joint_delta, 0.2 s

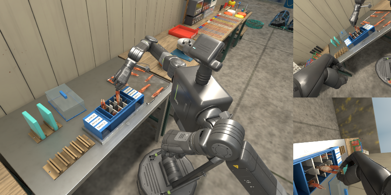R joints 96 80 -75 139 83 -63 -12, 368 -235 1089, 44 -22 -87, 41 91 -2, 5, tips 16 32 124, 16 59 125, 6 44 67, -10 42 59, -22 41 54. L joints -3 96 55 120 129 -91 -3, 260 302 1237, 0 0 -100, -65 76 0, 9, tips 15 -30 124, 16 -65 126, 6 -43 74, -10 -40 66, -21 -40 59. Torso joints 310. Base. Camera 460 552 1753, -24 -69 -68, -96 26 7

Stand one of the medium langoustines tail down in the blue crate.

R434517463521409560516495t501506499i501495498m500500501r500500501l500500500 L500500500500500500500501t500500500i501500500m500500500r500499500l500500499 B500500500
